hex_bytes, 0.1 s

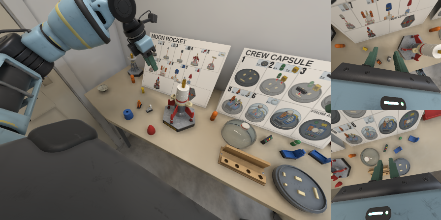R 414 195 171, 12 97 23, 87 0 -49, 18. L -58 231 457, 30 93 20, 54 0 -84, 44. Base. Camera 443, 0 75 66, 100 0 0

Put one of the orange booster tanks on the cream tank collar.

800800800800800800D667AE6D28858407CF742998800800800
